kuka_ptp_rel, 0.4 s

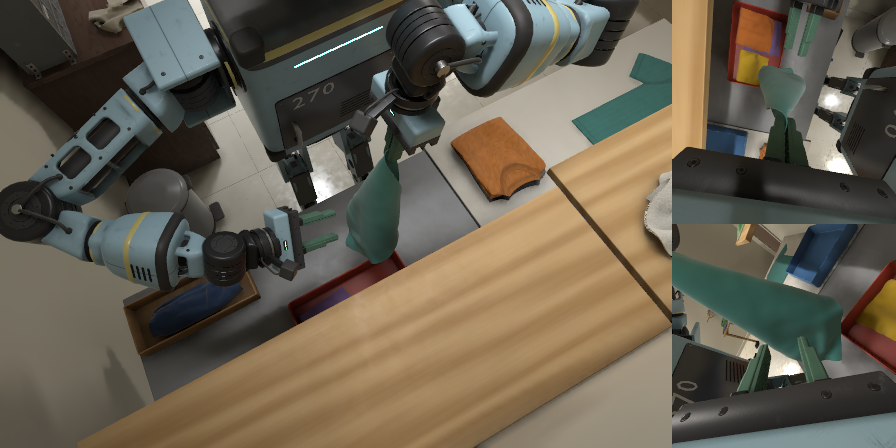R joints 85 75 -89 129 138 -36 -25, 327 -144 309, 1 91 -40, 68 -30 -67, 37. L joints 117 12 -70 103 109 -102 6, 330 -19 479, 0 -12 -99, -100 1 0, 2. Torso joints 500. Base. Camera 610 -234 1045, -35 13 -93, 47 88 -6

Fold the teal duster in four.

R: PTP_REL {A1 -2.55, A2 4.39, A3 4.61, A4 -2.12, A5 7.28, A6 -6.39, A7 -15.48}
R: GRIP(54.9)
L: PTP_REL {A1 -0.06, A2 0.11, A3 0.00, A4 -0.02, A5 -0.02, A6 -0.01, A7 -0.12}
L: GRIP(2.8)
